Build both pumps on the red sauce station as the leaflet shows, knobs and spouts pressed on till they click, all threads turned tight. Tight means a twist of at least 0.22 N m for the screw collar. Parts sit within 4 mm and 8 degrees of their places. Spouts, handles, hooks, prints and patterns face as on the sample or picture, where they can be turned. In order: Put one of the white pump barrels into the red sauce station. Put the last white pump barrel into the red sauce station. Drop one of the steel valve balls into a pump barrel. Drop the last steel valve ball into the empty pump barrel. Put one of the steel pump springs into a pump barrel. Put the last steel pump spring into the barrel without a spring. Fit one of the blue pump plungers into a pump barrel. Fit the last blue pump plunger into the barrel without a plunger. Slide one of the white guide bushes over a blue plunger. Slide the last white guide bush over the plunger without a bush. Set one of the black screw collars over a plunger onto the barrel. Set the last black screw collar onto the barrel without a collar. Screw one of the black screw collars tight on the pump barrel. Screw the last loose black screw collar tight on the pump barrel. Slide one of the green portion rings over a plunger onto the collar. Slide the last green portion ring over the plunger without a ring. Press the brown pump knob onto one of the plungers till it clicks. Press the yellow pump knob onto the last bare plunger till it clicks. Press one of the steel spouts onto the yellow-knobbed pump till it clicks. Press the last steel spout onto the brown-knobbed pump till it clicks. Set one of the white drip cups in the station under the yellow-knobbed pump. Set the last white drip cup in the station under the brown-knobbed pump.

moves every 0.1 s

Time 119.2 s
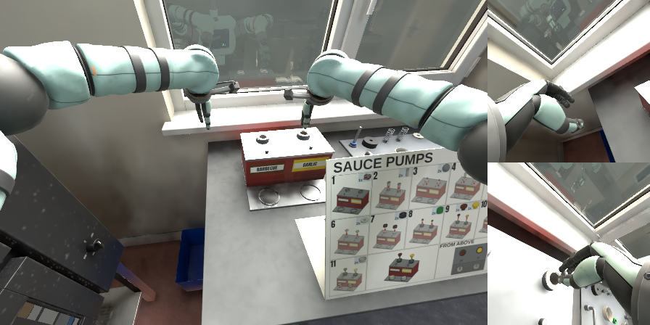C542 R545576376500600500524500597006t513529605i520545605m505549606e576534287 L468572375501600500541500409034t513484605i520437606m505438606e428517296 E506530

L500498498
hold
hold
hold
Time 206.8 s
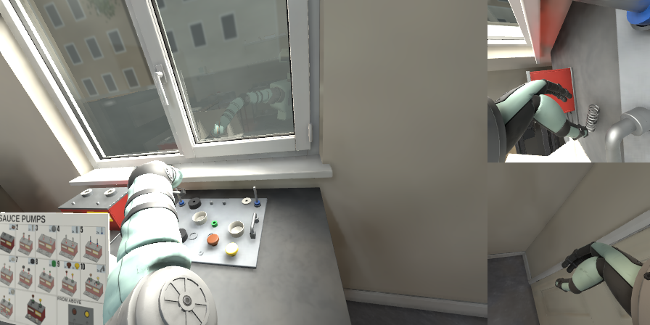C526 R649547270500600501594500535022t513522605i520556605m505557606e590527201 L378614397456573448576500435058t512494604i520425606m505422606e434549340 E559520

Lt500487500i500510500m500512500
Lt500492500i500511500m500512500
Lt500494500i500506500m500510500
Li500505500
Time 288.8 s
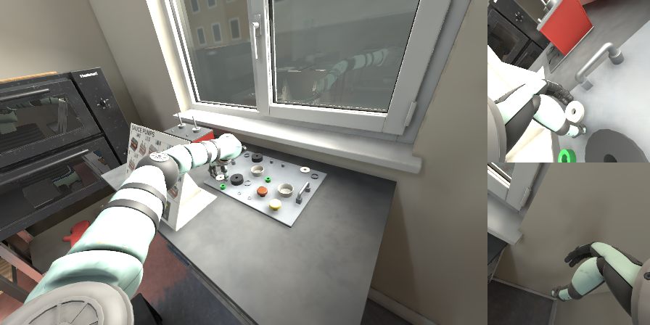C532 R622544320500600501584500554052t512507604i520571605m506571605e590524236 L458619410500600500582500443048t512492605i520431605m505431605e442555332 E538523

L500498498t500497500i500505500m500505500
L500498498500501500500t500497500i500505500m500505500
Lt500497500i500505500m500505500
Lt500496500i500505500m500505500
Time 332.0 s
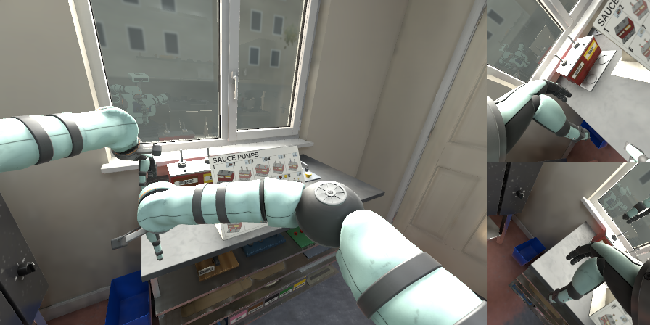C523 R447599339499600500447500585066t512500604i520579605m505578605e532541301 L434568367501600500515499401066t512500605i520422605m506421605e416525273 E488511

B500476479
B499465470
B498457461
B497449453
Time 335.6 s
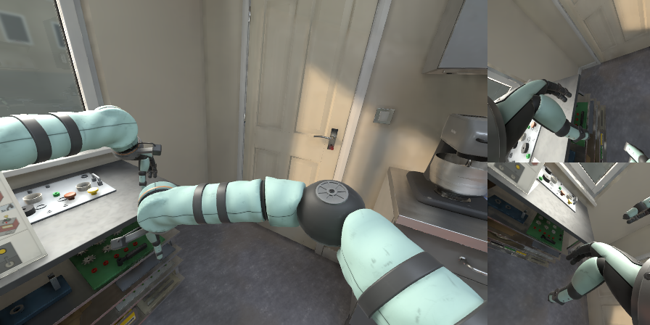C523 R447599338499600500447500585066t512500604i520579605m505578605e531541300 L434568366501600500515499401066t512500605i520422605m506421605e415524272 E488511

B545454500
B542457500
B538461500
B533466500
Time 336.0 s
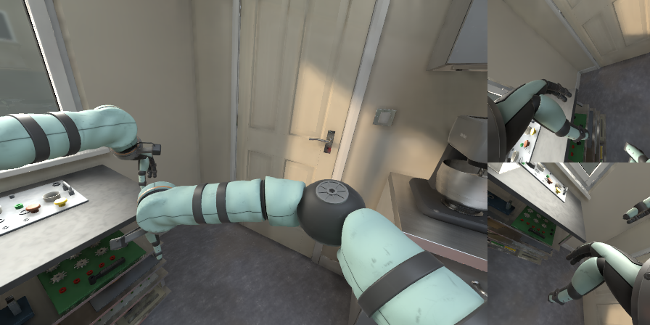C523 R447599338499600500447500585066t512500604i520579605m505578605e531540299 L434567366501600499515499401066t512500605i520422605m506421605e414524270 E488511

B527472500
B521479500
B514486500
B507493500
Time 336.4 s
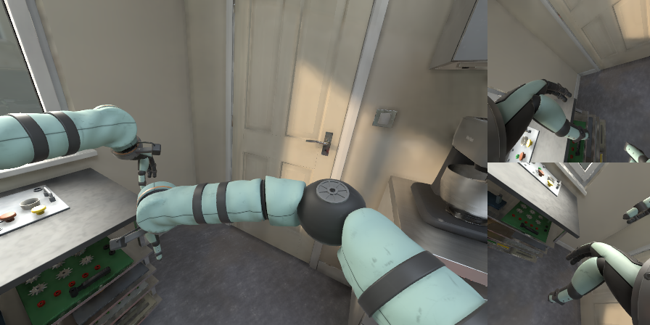C523 R447598338499600500447500585066t512500604i520579605m505578605e531540299 L434567366501600499515499401066t512500605i520422605m506421605e414524270 E488511

B503498501
B505499503
B509498505
B515497507
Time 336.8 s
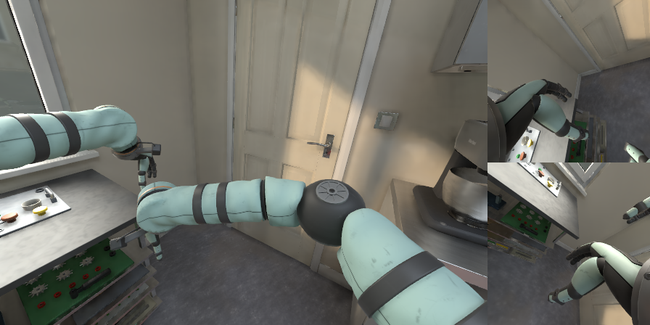C523 R447598339499600500447499585066t512500604i520579605m505578605e532541302 L434567367501600500515500401066t512500605i520422605m506421605e415524273 E488511

B520497509
B524496511
B529494513
B533494515
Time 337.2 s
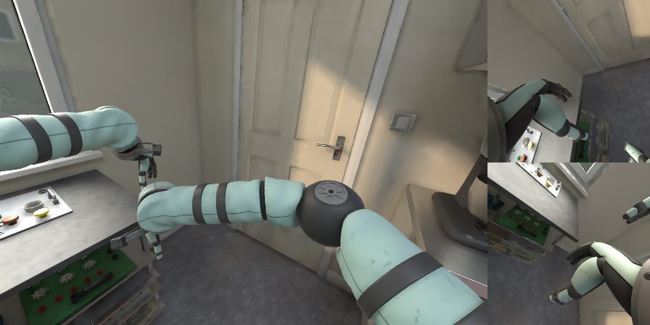C523 R447599339499600500447500585066t512500604i520579605m505578605e531541300 L434568366501600500515499401066t512500605i520422605m506421605e415525272 E488511

B537494517
B540493518
B544492520
B548491521
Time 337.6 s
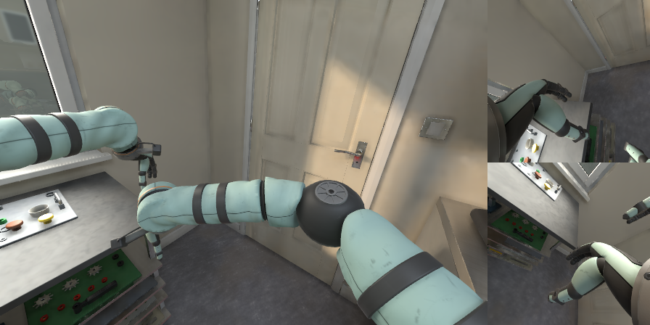C523 R447599339499600500447500585066t512500604i520579605m505578605e531541301 L434567367501600500515500401066t512500605i520422605m506421605e415525272 E488511

B551491523
B553491524
B556490525
B558490526
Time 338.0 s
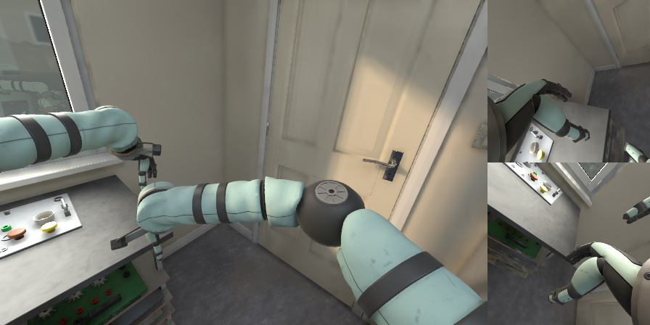C523 R447599339499600500447500585066t512500604i520579605m505578605e531541301 L434567366501600500515500401066t512500605i520422605m506421605e415524272 E488511

B559490527
B561489527
B562489528
B563489528
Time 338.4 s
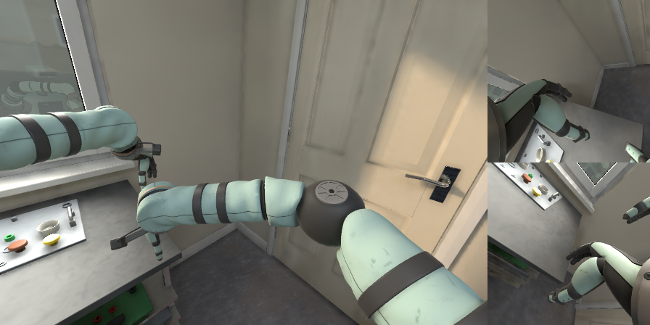C523 R447599338499600500447500585066t512500604i520579605m505578605e531541300 L434567366501600500515499401066t512500605i520422605m506421605e415524271 E488511

B563489528
B563490528
B562490528
B561489528
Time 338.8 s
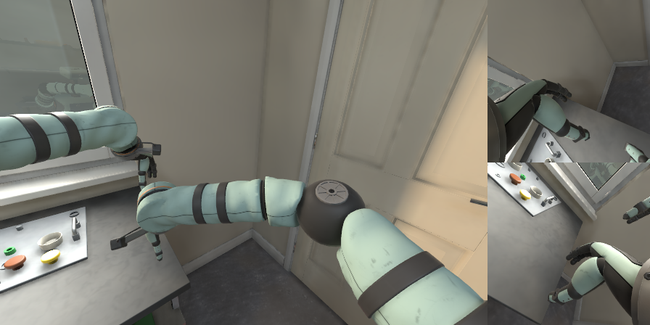C523 R447599338499600500447500585066t512500604i520579605m505578605e531541300 L434567366501600500515499401066t512500605i520422605m506421605e415524271 E488511

B560490528
B559490527
B557490525
B554490524
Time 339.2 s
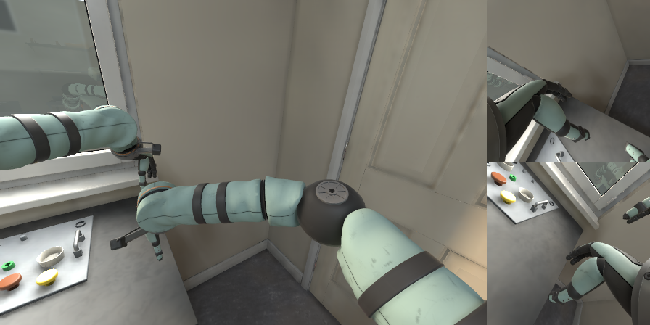C523 R447599338499600500447500585066t512500604i520579605m505578605e531541300 L434567366501600500515499401066t512500605i520422605m506421605e415524271 E488511

B552491523
B549492522
B546492521
B541492519
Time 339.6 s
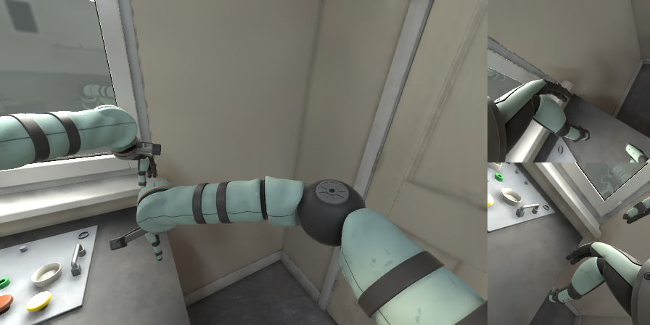C523 R447599338499600500447500585066t512500604i520579605m505578605e531540299 L434567366501600499515499401066t512500605i520422605m506421605e415524271 E488511

B538493517
B534494515
B530495514
B526495512
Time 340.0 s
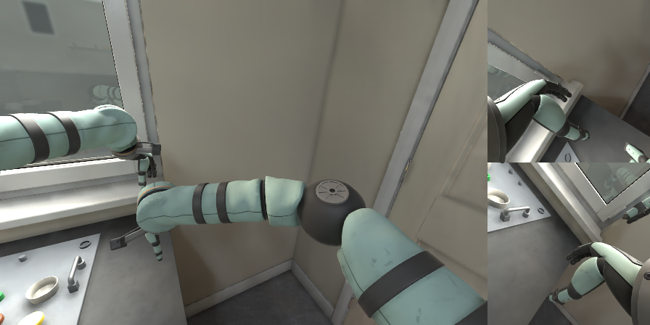C523 R447599338499600500447500585066t512500604i520579605m505578605e531540301 L434567366501600500515499401066t512500605i520422605m506421605e414524272 E488511

B522496510
B517497508
B512498505
B507498503
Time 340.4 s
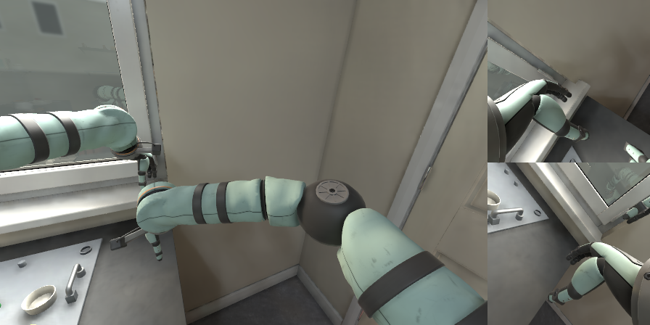C523 R447599338499600500447500585066t512500604i520579605m505578605e532540299 L434568366501600499515499401066t512500605i520422605m506421605e415524270 E488511

hold
hold
hold
hold
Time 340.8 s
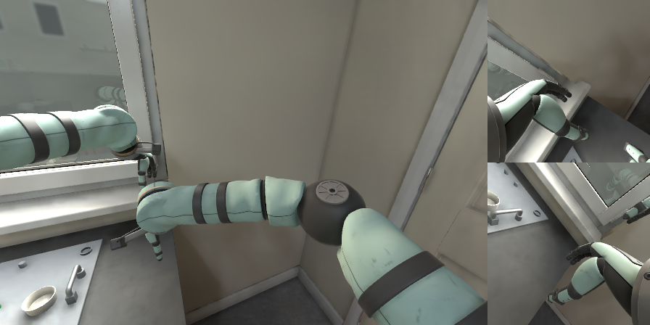C523 R447598338499600500447500585066t512500604i520579605m505578605e531541300 L434567366501600500515500401066t512500605i520422605m506421605e415524272 E488511

hold
hold
hold
hold
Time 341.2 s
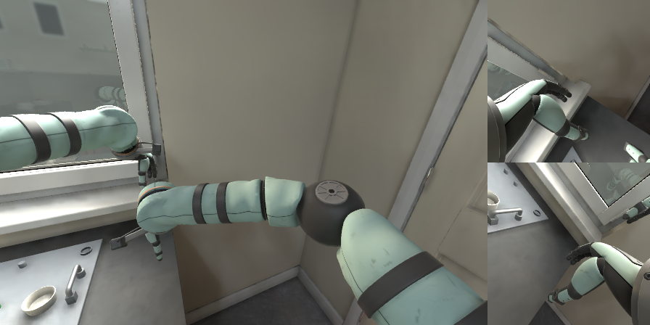C523 R447599338499600500447500585066t512500604i520579605m505578605e531541300 L434568366501600499515499401066t512500605i520422605m506421605e415524271 E488511

hold
E509502
E531507
E563514
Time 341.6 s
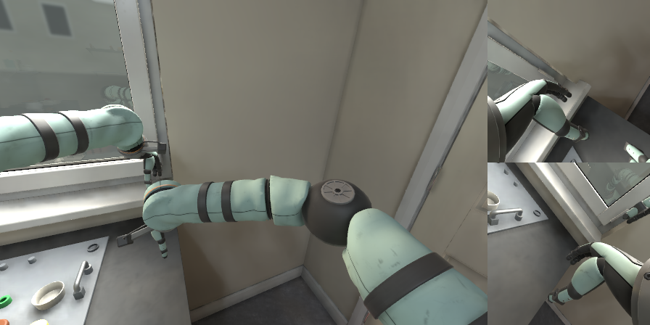C523 R449598339499600500449500586066t512500604i520579605m505578605e533541299 L437567367501600500513499401066t512500605i520422605m506421605e416524273 E489511

E595522
E622528
E639532
E644533
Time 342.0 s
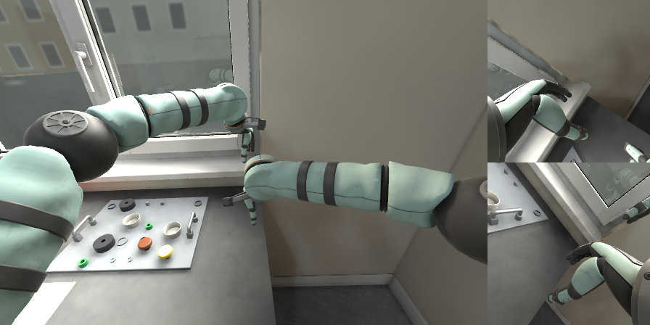C528 R499596349499600500487500599066t512500604i520579605m505578605e561538280 L499565380501600499473499404066t512500605i520422605m506421605e443521302 E513517

E637531
E617527
E588520
E552512
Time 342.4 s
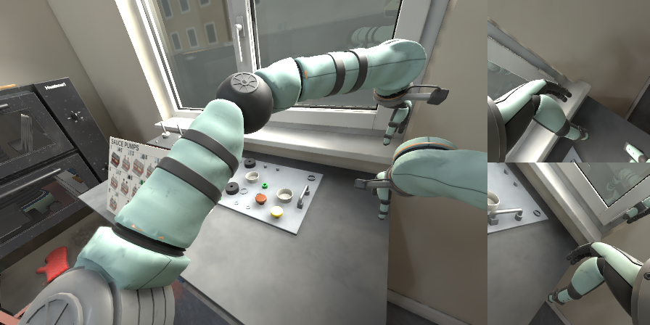C532 R568594329500600501542500591066t512500604i520579605m505578605e582536237 L584562355500600499426499433066t512500605i520422605m506421605e494519319 E546524

hold
hold
hold
hold
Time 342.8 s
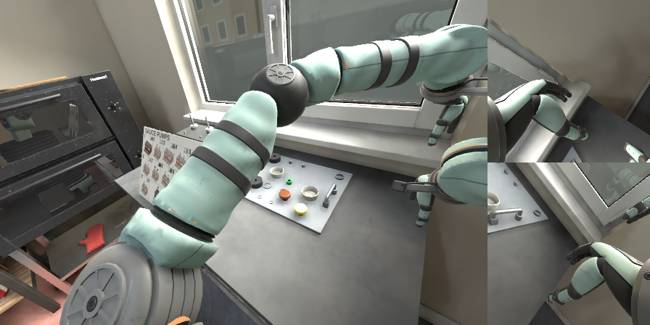C532 R581593320500600501553500585066t512500604i520579605m505578605e583536227 L601562343500600499418499443066t512500605i520422605m506421605e507519319 E554526

hold
hold
L490503507500498500500
L481508516500495500500
L472513526500492500500
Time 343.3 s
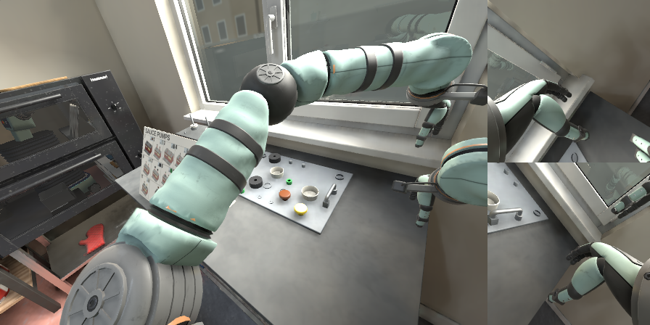C532 R581593320500600501553500585066t512500604i520579605m505578605e583536227 L597564347500600499420499440066t512500605i520422605m506421605e503519322 E554526

L467516532500490500500
L464517534500490500500
L464517533500490500500e478504514
L463518534500490501500e480505512
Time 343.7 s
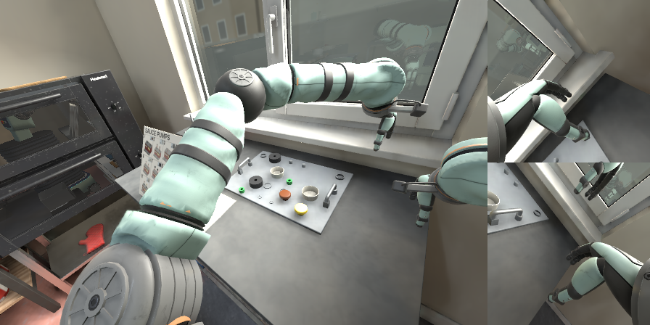C532 R581593319500600501553500585066t512500604i520579605m505578605e583536227 L580573364501600499431500428066t512500605i520422605m506421605e492519329 E554526

L464518534500490501500e482507511
L464517534500489500500e484507510
L464517534501489500500
L464517533501490501500
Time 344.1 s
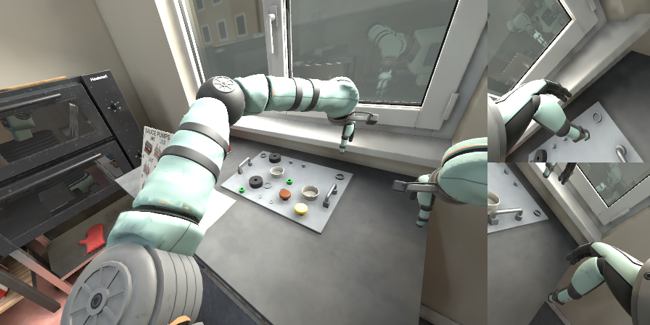C532 R581593319500600501553500585066t512500604i520579605m505578605e583536227 L564582380501600499443500418066t512500605i520422605m506421605e483522334 E554526

L464517534500490501500
L465517534500490500500
L465517534501490500500
L464517533501490500500
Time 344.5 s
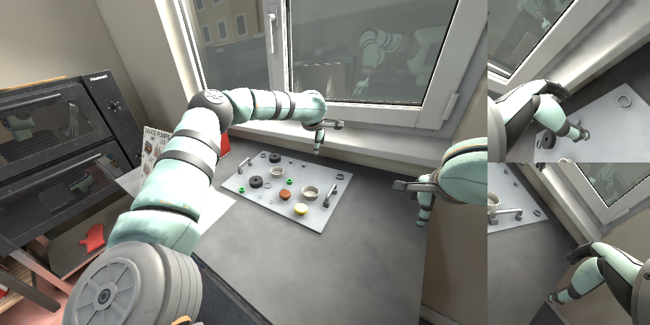C533 R581593319500600501553500585066t512500604i520579605m505578605e583536226 L549591396501600499457499410066t512500605i520422605m506421605e476527338 E554526

L464517533500489500500e496514505
L464517534500489500500e501514505
L465517534501490500500e501519505
L465517533501490500500
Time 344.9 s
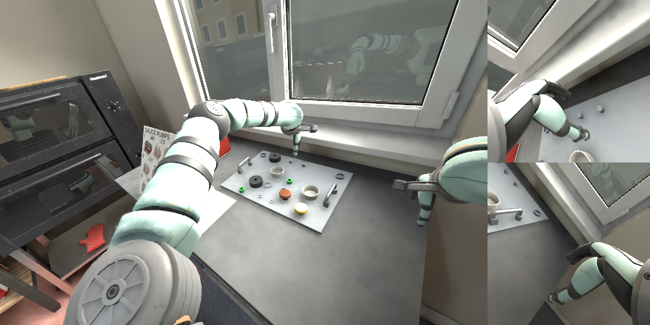C533 R581593319500600501553500585066t512500604i520579605m505578605e583535226 L533599412501600499472499404066t512500605i520422605m506421605e473533340 E554526

L464517533501490500500
L464517533501490500500
L467515532501490500500
L474512526501492501500
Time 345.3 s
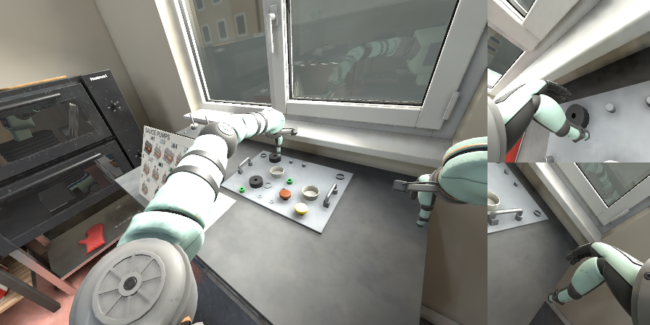C533 R581593319500600501553500585066t512500604i520579605m505578605e584535226 L520606426501600499485499401066t512500605i520422605m506421605e475545342 E554526

L480509517500494501500
L489504506
L496500499501499500500
hold
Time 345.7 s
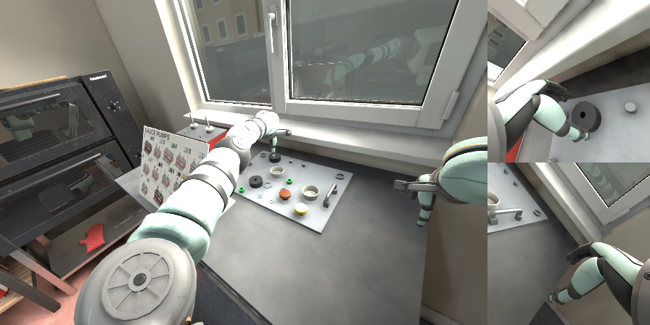C533 R581593319500600501553500585066t512500604i520579605m505578605e583535226 L514609431501600499491499400066t512500605i520422605m506421605e481555341 E554526

hold
hold
hold
L500506495
L501513494
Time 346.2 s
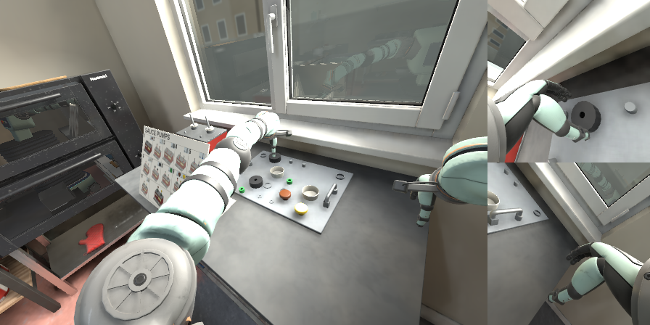C533 R581593319500600501553500585066t512500604i520579605m505578605e584535226 L515611431500600499490499400066t512500605i520422605m506421605e481556341 E554526

L501513494e510517496
L499510495t500498500i500503500m500503500e512518494
L499505495t500496500i500505500m500505500e510514495
L499500495500499500500t500496500m500505500
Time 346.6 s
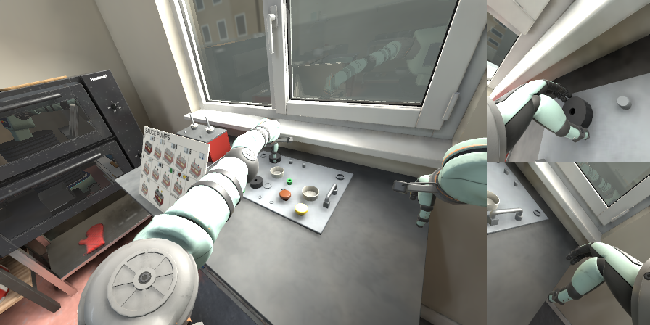C533 R581593319500600501553500585066t512500604i520579605m505578605e584536226 L515617431500600499490499400064t513499605i520423605m506423605e485562339 E554526

L498497495500500500500t500496500i500505500m500505500
Lt500496500i500505500m500505500
Lt500496500i500505500m500505500
L499497496t500496500i500505500m500505500
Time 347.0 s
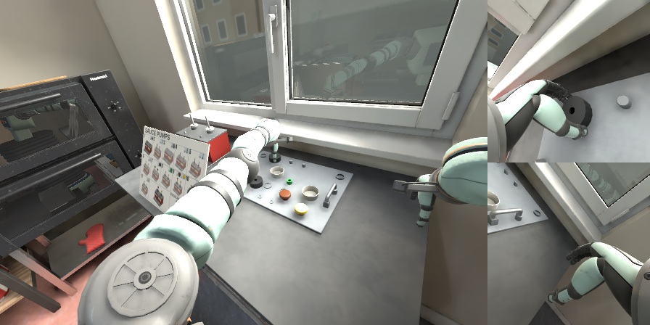C533 R581593319500600501553500585066t512500604i520579605m505578605e584535226 L515617431500600499490499400052t513494605i520430605m506430605e485562339 E554526

Lt500496500i500505500m500505500
Lt500501500i499500500m500505500
Lt500493500i499503500m500502500
Lt501485499i499506500m500504499
Lt501478497i499509499m500507498
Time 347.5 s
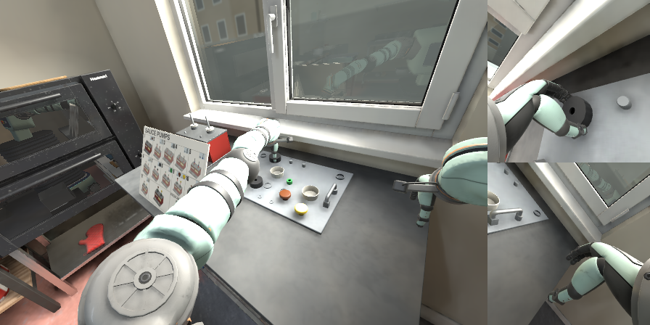C533 R581593319500600501553500585066t512500604i520579605m505578605e584535226 L515616431501600499490499400048t513493605i520432606m506432605e485562339 E554526

Re493491504
Re487480505 Lt501480497i499512498m499510497
R499498498e484478506
Re482479507
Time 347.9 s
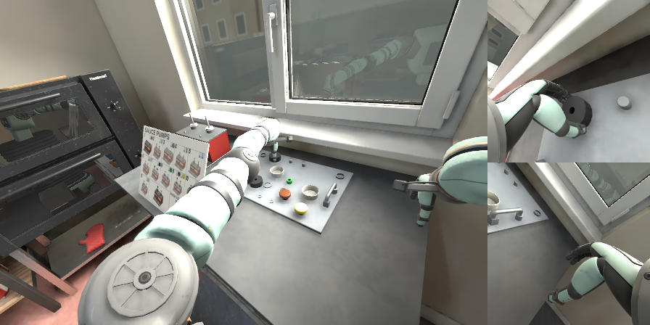C533 R581593319500600501553500585066t512500604i520579605m505578605e579527227 L515616431501600499490499400047t512492604i520432605m505433605e485562339 E554526

Re481482508 Lm500510498
Re487490506
hold
hold
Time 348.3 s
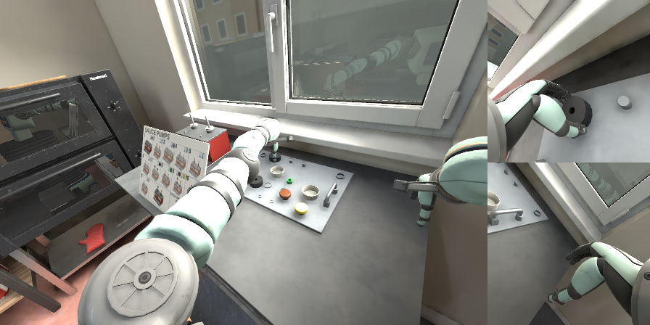C533 R581593319500600501553500585066t512500604i520579605m505578605e574521229 L515616431501600499490499400047t512492604i520432605m505433605e486562339 E554526

hold
R500498498 L499488494e485480505
L497479492e475466509
L494476489
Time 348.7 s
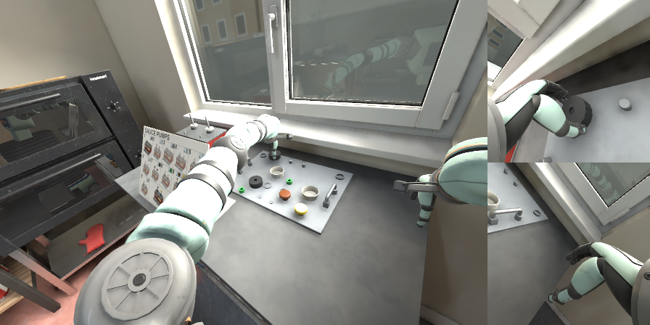C533 R581593319499600501553500585066t512500604i520579605m505578605e574521229 L515613430500600499491499400047t512492604i520432605m505433605e479554341 E554526

L496475487
L495472482
L494469478
L493470478
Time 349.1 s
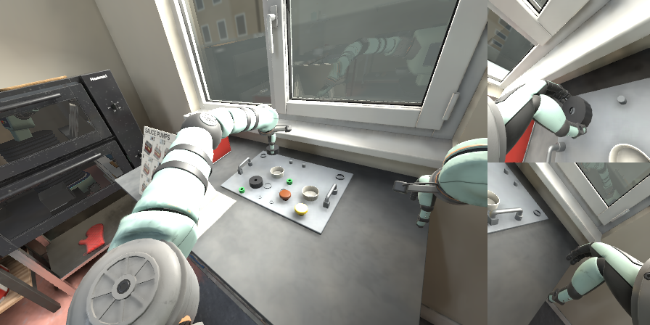C533 R581593319499600500553500585066t512500604i520579605m505578605e574521229 L513600423501600500491500400047t512492604i520432605m505433605e467538342 E554526

L494475481
L497485488
hold
hold
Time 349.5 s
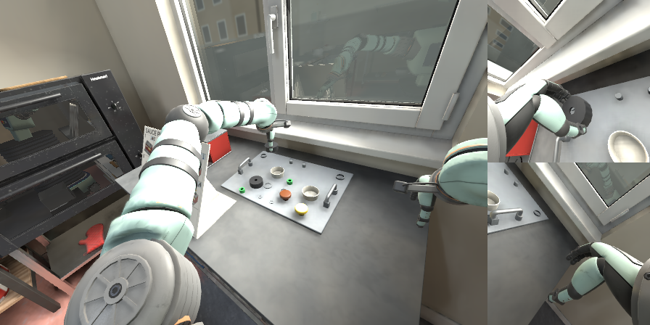C532 R581593319500600501553500585066t512500604i520579605m505578605e574522229 L512595420501600499490499400047t512492604i520432605m505433605e461533341 E554526

R500499499 L500498498
hold
Re507510500
Re513518498
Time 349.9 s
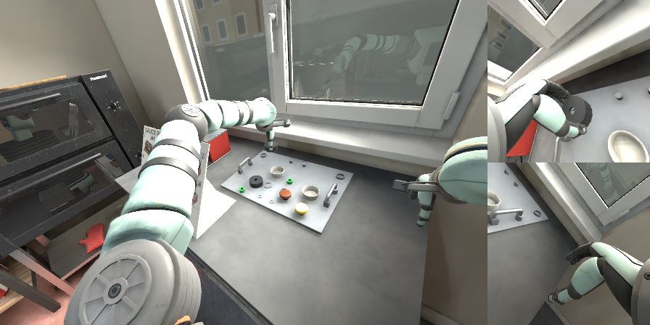C533 R581593319500600500553500585066t512500604i520579605m505578605e575522229 L511595420501600499490499400047t512492604i520432605m505433605e461532341 E554526

R500499498e515522498
R496499501500498500500e511522499 L501493498
R487501506500495500500e503521505 L500482497
R476502513500491500500 L502469495
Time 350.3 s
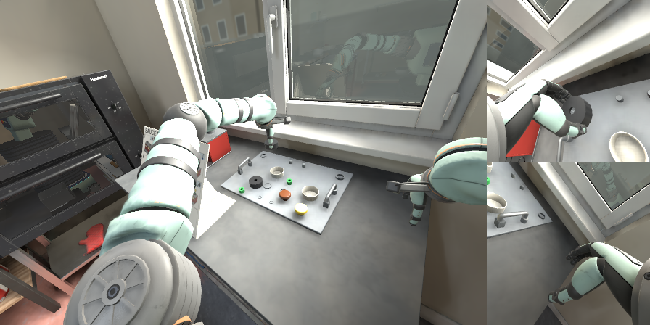C532 R577594322500600500549500587066t512500604i520579605m505578605e579531229 L512590420500600499490499400047t512492604i520432605m505433605e460532341 E554526

R465504519501486500500 L506460490
R459505523501483500500 L509456484
R458506524500483500500 L513458480
R460505522501484500500 L515465479500498500500e506484494
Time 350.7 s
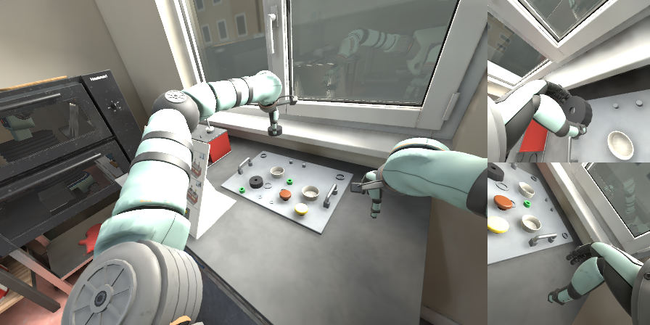C533 R560597333500600499526501597066t512500604i520579605m505578605e572539237 L517573413501600499491499400047t512492604i520432605m505433605e459525339 E554526

R468504517501487500500 L514474481500494500500
R479502511501491500500 L512479483500491500500
R491501504 L512482483500489500500
L514482480500489500500
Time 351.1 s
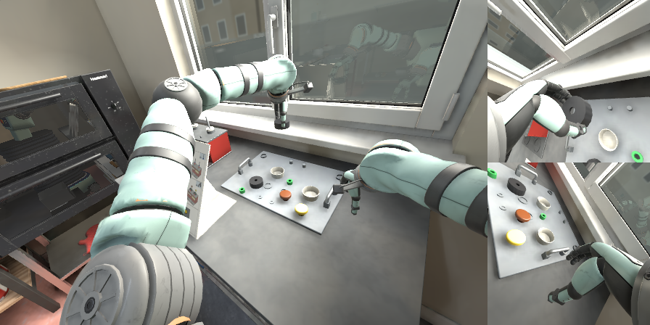C533 R553599337500600500515500599066t512500604i520579605m505578605e565544242 L523565406501600500505500400047t512492604i520432605m505433605e463519336 E554526

R499498498 L517480476500490500500
L520477473500491501500
L523473469500490501500
L525470465500489500500
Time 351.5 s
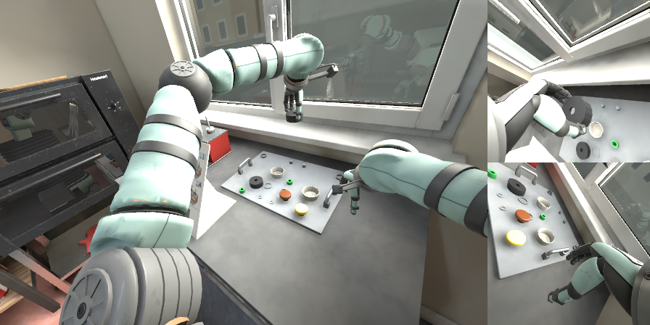C532 R553599338500600500515500599066t512500604i520579605m505578605e565544242 L532555394501600500520500402047t512492604i520432605m505433605e470513333 E554526

L527469464500489500500
L527470465499489500500
L526471465499489500500
R500498498 L524472467500489500500e533495484
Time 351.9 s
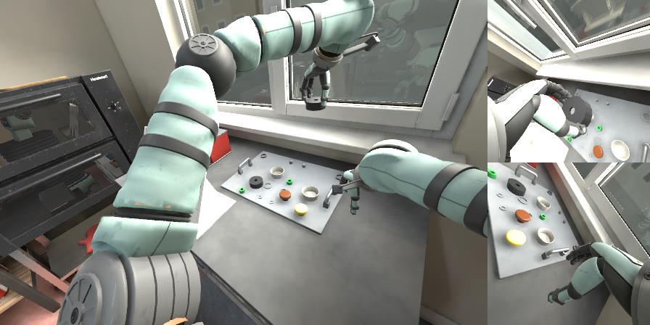C532 R553599338500600500515500599066t512500604i520579605m505578605e564544242 L544542379501600500537499407047t512492604i520432605m505433605e482506326 E554526

L518478474500492500500e528500489
L512486483500495500500
L505492491
hold
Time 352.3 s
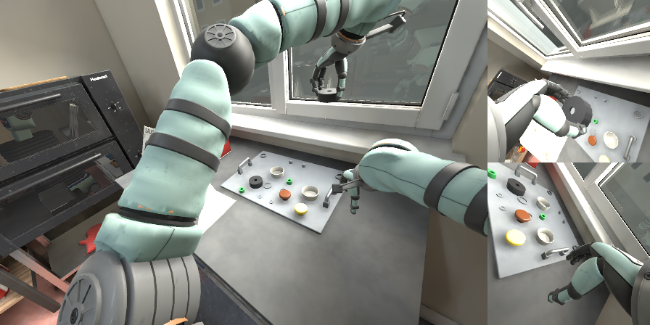C532 R552598338500600501515500599066t512500604i520579605m505578605e564544242 L548537373501600500543499410047t512492604i520432605m505433605e489505321 E554526

hold
hold
B500502501
B501511507
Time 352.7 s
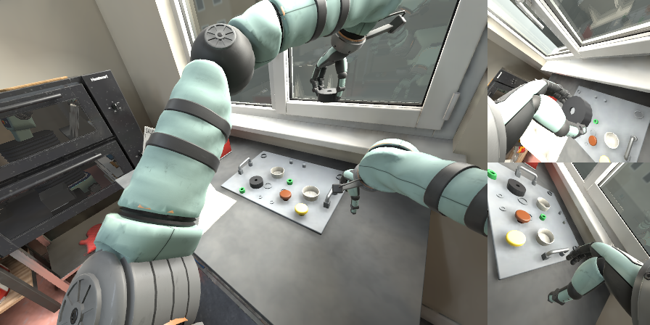C532 R552598338499600501515499599066t512500604i520579605m505578605e564544242 L548537373501600500543500410047t512492604i520432605m505433605e489505322 E554526

B503524515
B504537522
R495501505499500500500 B504548529
B504556534
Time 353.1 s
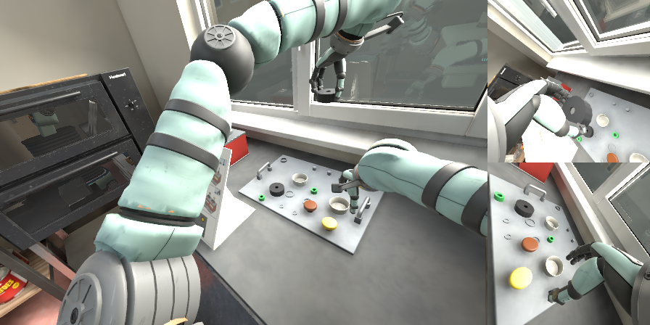C532 R552598338499600501515499599066t512500604i520579605m505578605e562544244 L548537374501600500543500410047t512492604i520432605m505433605e488505323 E554526

B505559536
B505558536
B504554533
B504547528
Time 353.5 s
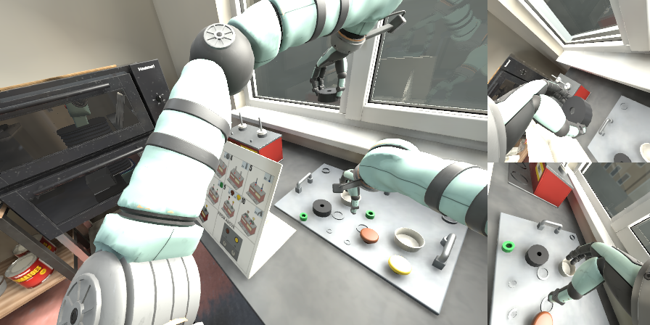C533 R552598337499600500515500599066t512500604i520579605m505578605e565544241 L548537373501600499543499410047t512492604i520432605m505433605e489504320 E554526

B503536522
B502523515
B501510506
hold
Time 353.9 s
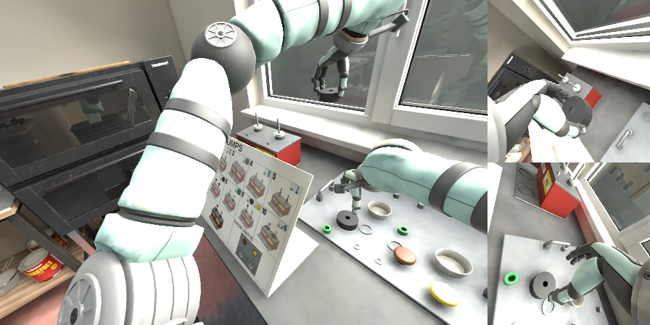C533 R553598337499600500515500599066t512500604i520579605m505578605e566543240 L549537372501600500543499410047t512492604i520432605m505433605e490504319 E554526

hold
hold
hold
hold
